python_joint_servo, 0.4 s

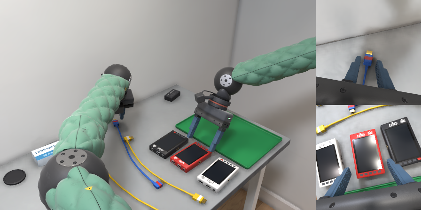R joints -56 118 36 107 130 -48 -70, 714 -377 50, 1 50 -87, 100 -3 0, 81. L joints 86 -9 -94 41 -100 64 -153, 1024 -272 40, 33 -16 -93, -44 -90 0, 33. Torso joints 582. Camera 226 298 694, 61 -59 -53, -69 -72 1
right.servo_j([-0.982, 2.063, 0.625, 1.869, 2.269, -0.843, -1.229])
right.gripper.move(0.081)
left.servo_j([1.500, -0.151, -1.645, 0.722, -1.745, 1.122, -2.669])
left.gripper.move(0.033)
torso.move(0.582)

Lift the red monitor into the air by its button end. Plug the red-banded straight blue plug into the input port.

right.servo_j([-0.985, 2.102, 0.556, 1.861, 2.316, -0.774, -1.285])
left.servo_j([1.482, -0.156, -1.663, 0.718, -1.767, 1.100, -2.622])
